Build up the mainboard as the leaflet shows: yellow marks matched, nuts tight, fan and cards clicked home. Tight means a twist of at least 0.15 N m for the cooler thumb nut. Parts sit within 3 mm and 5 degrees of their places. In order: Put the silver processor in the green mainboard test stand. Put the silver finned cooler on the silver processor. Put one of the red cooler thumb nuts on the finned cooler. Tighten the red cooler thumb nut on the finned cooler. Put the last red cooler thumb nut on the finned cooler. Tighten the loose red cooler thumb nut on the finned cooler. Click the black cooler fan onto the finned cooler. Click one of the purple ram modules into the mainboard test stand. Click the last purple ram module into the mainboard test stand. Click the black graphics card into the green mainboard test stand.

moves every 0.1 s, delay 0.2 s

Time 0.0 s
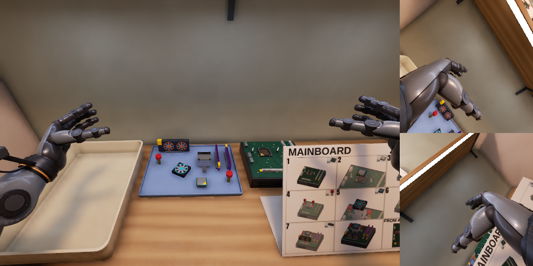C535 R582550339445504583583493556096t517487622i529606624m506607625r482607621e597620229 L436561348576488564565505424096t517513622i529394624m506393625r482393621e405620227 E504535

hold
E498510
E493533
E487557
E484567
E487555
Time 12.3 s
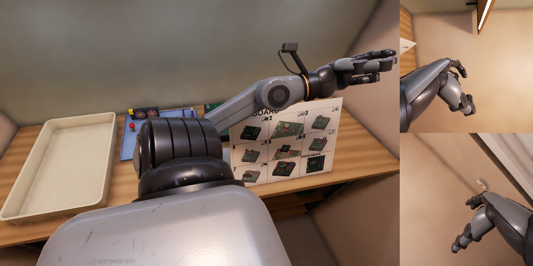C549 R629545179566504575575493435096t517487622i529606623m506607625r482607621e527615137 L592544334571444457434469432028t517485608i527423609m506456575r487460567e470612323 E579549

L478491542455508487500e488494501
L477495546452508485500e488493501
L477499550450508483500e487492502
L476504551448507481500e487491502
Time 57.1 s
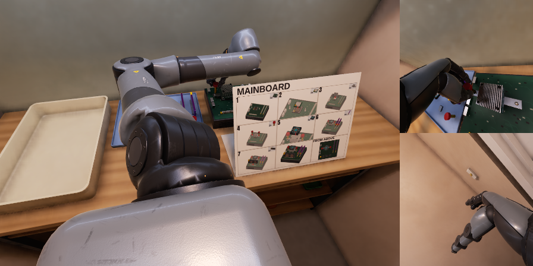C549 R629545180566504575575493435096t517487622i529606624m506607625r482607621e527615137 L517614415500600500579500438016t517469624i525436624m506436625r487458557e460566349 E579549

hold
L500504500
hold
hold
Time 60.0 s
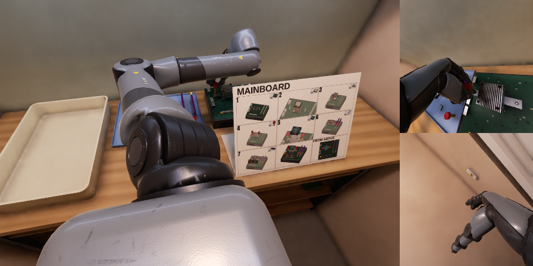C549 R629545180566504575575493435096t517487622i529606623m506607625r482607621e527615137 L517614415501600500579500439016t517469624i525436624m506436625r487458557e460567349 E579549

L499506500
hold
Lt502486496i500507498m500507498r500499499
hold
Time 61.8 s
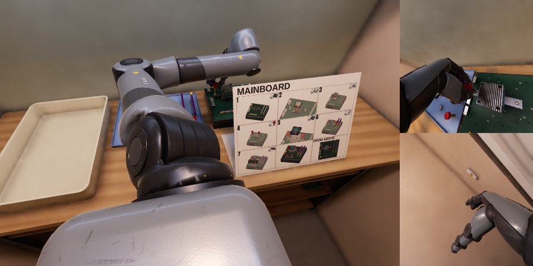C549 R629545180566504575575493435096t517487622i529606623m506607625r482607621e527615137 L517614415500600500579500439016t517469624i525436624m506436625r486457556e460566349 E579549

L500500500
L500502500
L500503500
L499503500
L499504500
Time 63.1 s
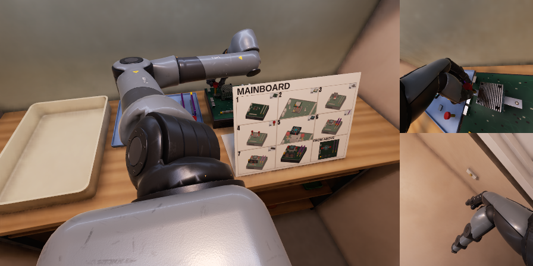C549 R629545180566504575575493435096t517487622i529606623m506607625r482607621e527615137 L517614415501600500579500439016t517469624i525436624m506436625r486457556e460566349 E579549

L500500499
L500502499
L500503500
L500503500
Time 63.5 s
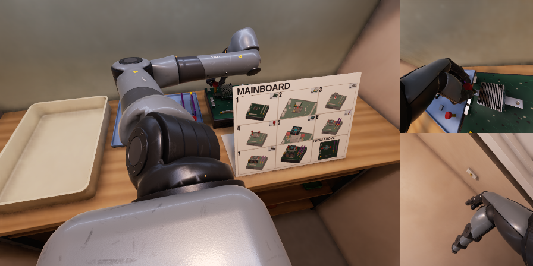C549 R629545180566504575575493435096t517487622i529606623m506607625r482607621e527615137 L517613415501600500579500439016t517469624i525436624m506436625r486457556e460566349 E579549

L500503500
L500504500
hold
hold
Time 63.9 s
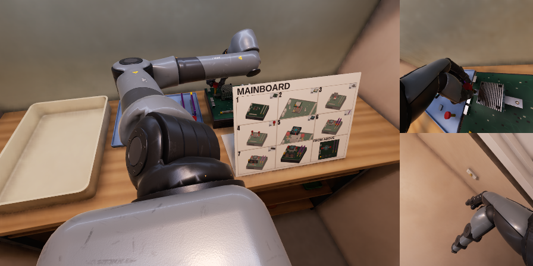C549 R629545180566504575575493435096t517487622i529606624m506607625r482607621e527615137 L517614415501600500579500439016t517469624i525436624m506436625r486457556e460567349 E579549

L500500501
L499497500
L499497501
L499498501
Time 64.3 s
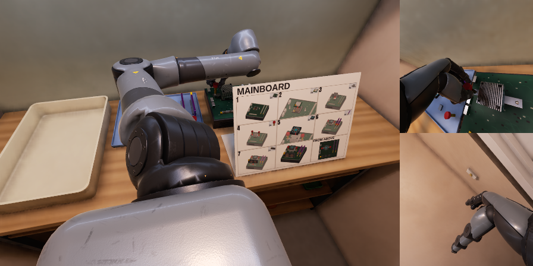C549 R629545180566504575575493435096t517487622i529606623m506607625r482607621e527615137 L517614415501600500579500439016t517469624i525436624m506436625r486457556e460567349 E579549

L499500500
L499502500
L500503500
L500503500
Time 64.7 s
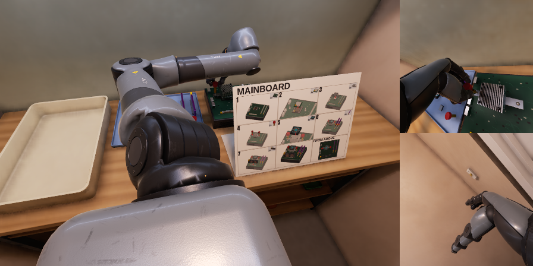C549 R629545180566504575575493435096t517487622i529606624m506607625r482607621e527615137 L516613415501600500579500439016t517469624i525436624m506436625r486457556e460567349 E579549

L500503500
L500503500
Lt500486496
hold
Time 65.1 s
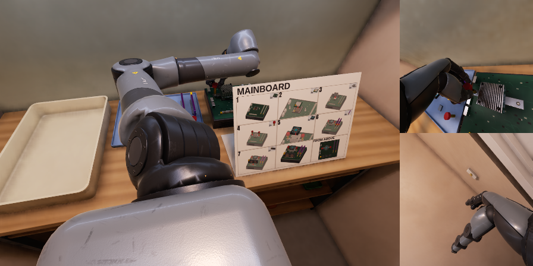C549 R629545180566504575575493435096t517487622i529606623m506607625r482607621e527615137 L516615415501600500579500439016t517469624i525436624m506436625r486457556e460567348 E579549

hold
L500501500500505500500t502483495i499508498m500509497
L500502501500512501500t502482494i499509497
L500501501500521500500e483495492
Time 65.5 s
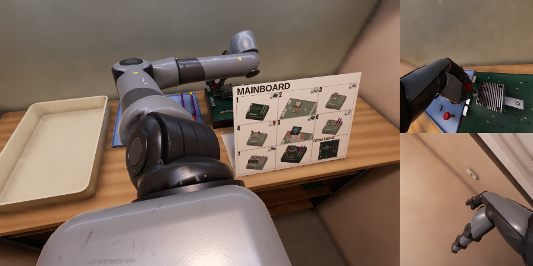C549 R629545180566504575575493435096t517487622i529606623m506607625r482607621e527615137 L516615415501600500579500439016t516469624i525436624m506436625r486457556e460567348 E579549

L501500500500531500500
L500500499500544500500e469512477
L500500499500553499500e467526469
L500500499501557499500
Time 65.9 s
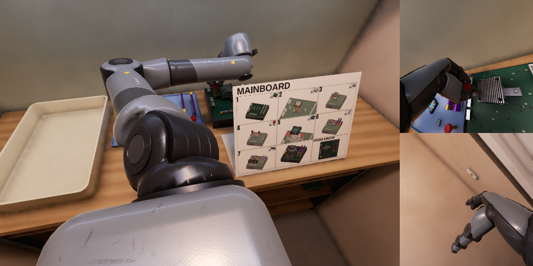C549 R629545180566504575575493435096t517487622i529606623m506607625r482607621e527614137 L516615415500600500556500417016t516469624i525437624m506436625r486457556e453565345 E579549

L500500499501558500500
L500499501500554500500
L500499501500550499500
L500499501500547499500
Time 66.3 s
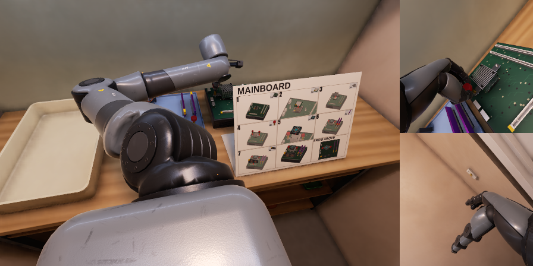C549 R629545180566504575575493435096t517487622i529606623m506607625r482607621e527614137 L517616415499600500476499403016t516470624i525437624m506437625r486457556e440571333 E579549

L500499501500545499500e508503507
L500499502500546499500e520521512
L500500501499550500500e530522520
L501500501499553500500
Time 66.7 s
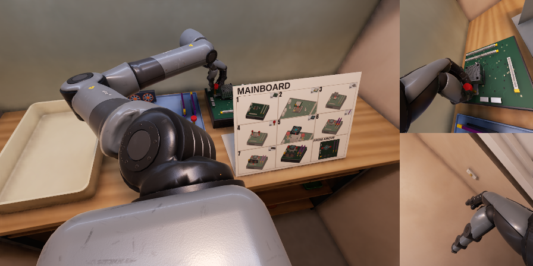C549 R629545180566504575575493435096t517487622i529606623m506607625r482607621e527615137 L516616415499600501418499443016t516470624i525438624m506437625r486457556e439569333 E579549

L501499501499547500500
R501500501 L501499501499538500500t502484496i500506499m500506498
L502499501499527500500t500494498i500502499m500502499
R500500500 L502499500499517500500t500501500i500500499m500499500
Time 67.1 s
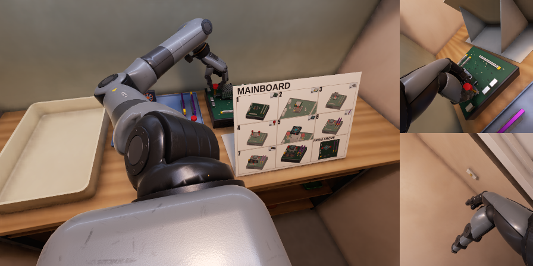C549 R629545180566504575575493435096t517487622i529606623m506607625r482607621e527614137 L516616415500600502402499520016t517470624i525437624m506437625r486457556e455572345 E579549

L501499500499504500500t499501500i500499500
L501499500500493501500t499501500i500498500m500498500
L501500500500481501500t499501500i500498500m500497500
L501500499500470500500t499505499i500495500m500494500r500500501e474504483
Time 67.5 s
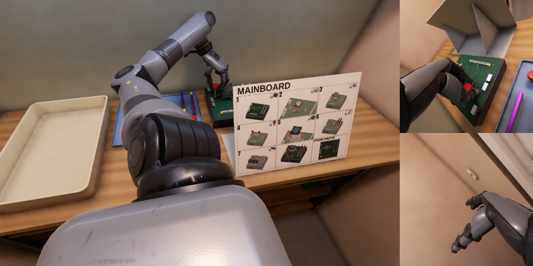C549 R629545180566504575575493435096t517487622i529606623m506607625r482607621e527614137 L516616415500600501408500538019t518472624i525436624m506436625r486457556e459571347 E579549

L500500499500458500500t500505499i500495501r500501505
L500500499500449499500i500497501r500503506e467510471
L500500499500446499500t500501500r500502507e480529470
L500499500500446499500t500499500r500501505e491532475
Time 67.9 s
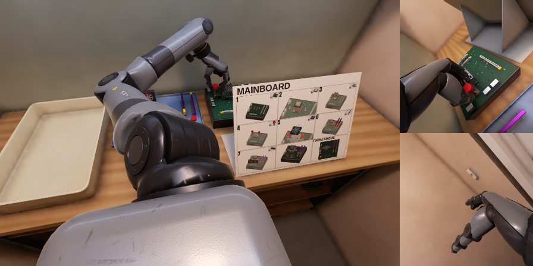C549 R629545180566504575575493435096t517487622i529606623m506607625r482607621e527615137 L516616415498600501400498495029t517476624i526431624m506431625r486457558e449573340 E579549

R501500501 L501500501501446499500r500500504
L502501500501446500500
L501501500500444500500
L502500500500442500500r500500501
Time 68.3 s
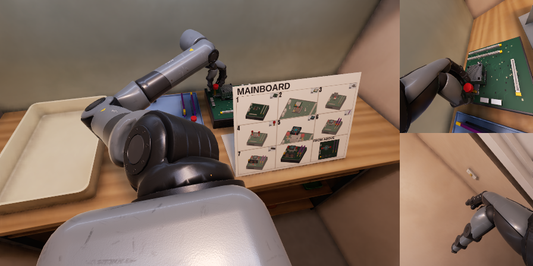C549 R629545180566504575575493435096t517487622i529606624m506607625r482607621e527615137 L516616415500600500443500418030t517477623i526430625m506430625r487460566e443585329 E579549

L502500501500442500500e530510520
L501500501500442501500e536504525
R500500500 L500500501500446501500t500496500i500505500m500506500
L500499500501456501500
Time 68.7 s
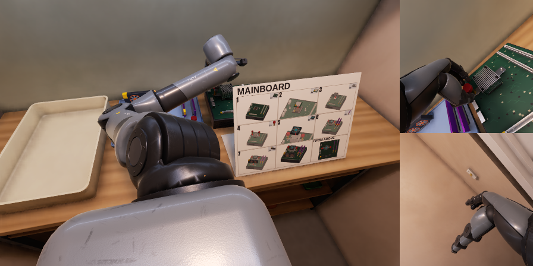C549 R629545180566504575575493435096t517487622i529606623m506607625r482607621e527615137 L517616415501600499514499401030t517477623i526430625m506430625r487460567e451589334 E579549

L499500499500468502500t500496500i500505500m500506500
R500500500 L498499500499479502500t500496500i500505500m500506499e519499510
Li500505500m500501499
L501500500500503500500t500501500i499505500
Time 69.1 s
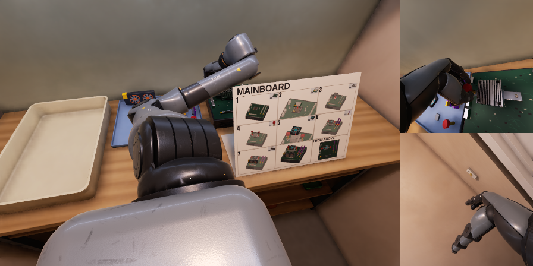C549 R629546180566504575575493435096t517487622i529606623m506607625r482607621e527615137 L516616416501600501575500433020t517473623i525436625m506436625r487460567e468591342 E579549

R499499499 L501500499500515500500t500496499i500502499m500503499
L500500499500526500500t501490497i500505498m500507498r500500498
L501500499500538500500t501486497i500506498m500508498r500500497e466492486
L501500499500549500500t501485496i499507497
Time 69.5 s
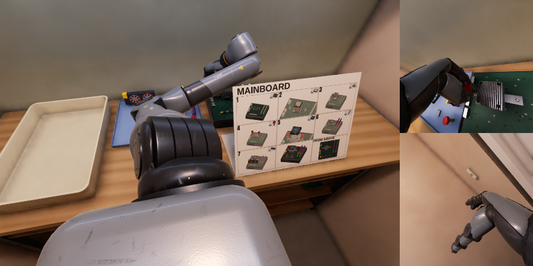C549 R629545180566504575575493435096t517487622i529606623m506607625r482607621e527615137 L516616416500600500571500429019t517473624i525438625m506437624r487460567e466591341 E579549

L500500499500556500500t501484496i499508498m500508497r500500497
L500500499500558500500t501483495i499509497m500509496r500500497e465488479
L500500500500557500500r500500497
L500500500500555499500r500500497
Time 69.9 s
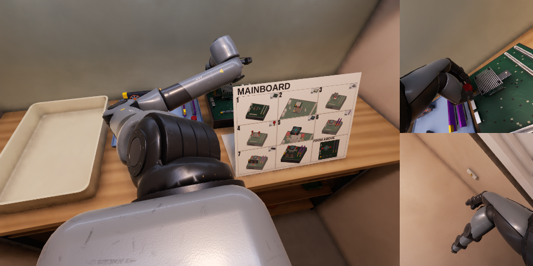C549 R629545180566504575575493435096t517487622i529606623m506607625r482607621e527615137 L517616415500600500509500400016t517471623i525438624m506438625r487460563e450587334 E579549

L500500500500553499500
L500500500500552500500r500499497
L499500501499553500500
L500500501499555500500
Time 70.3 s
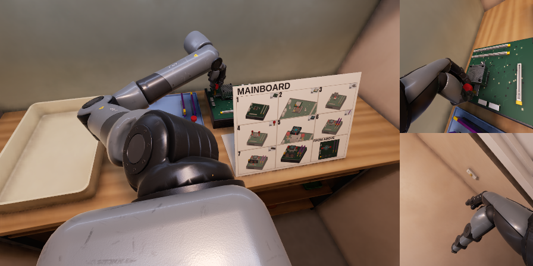C549 R629545180566504575575493435096t517487622i529606623m506607625r482607621e527615137 L517616415499600500432500427016t517471623i525439624m506438624r487460560e442580330 E579549

L500500501499555499500r500499499
L499500501499548499500
L500500501499537500500t500488497i500506498m500506498
R501501501 L500500501500525500500t500497499i500502499m500502499
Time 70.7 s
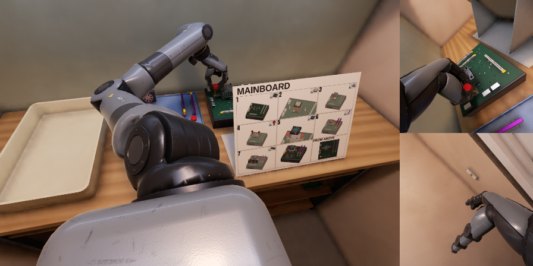C549 R629545180566504575575493435096t517487622i529606623m506607625r482607621e527615137 L516616415499600501400499499016t517471623i525439624m506439624r487458557e451576340 E579549

L500499501500514500500t500501500i500499500m500499500r500501501
L500500501499501501500t499501500i500499500m500499500
R499499500 L501500500499490501500t499502500i500499500m500498500
L501500499500478500500t499502500i500498500m500497500
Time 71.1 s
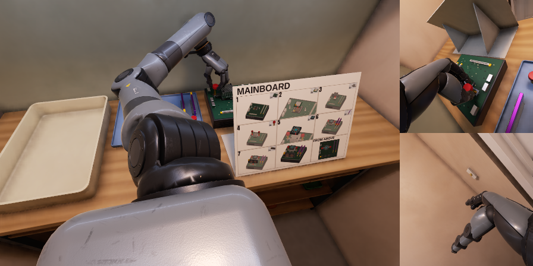C549 R629545180566504575575493435096t517487622i529606623m506607625r482607621e527615137 L516616415500600502408500539018t518472623i525437625m506438624r487458557e459573347 E579549

L500500500500467500500t500505500i501494500m500494500r500500502
R500500499 L499500500500455500500t500504500m500494500r500501505
L500500499500447500500t500502500r500501506
L501500499500445499500t500499500r500501505e477517472
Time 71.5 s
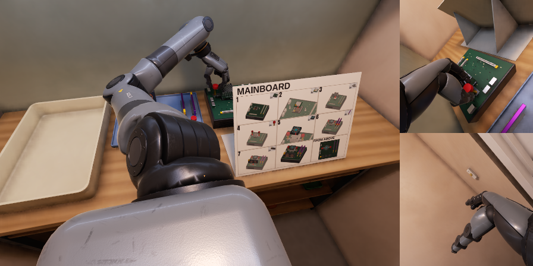C549 R629545180566504575575493435096t517487622i529606623m506607625r482607621e527615137 L516616415499600501400499509025t517476624i525434625m506434624r487459558e453575342 E579549

L501500499501446499500r500500504
L502500500501446499500e496517486
L502501501500445499500
L501501501500444500500
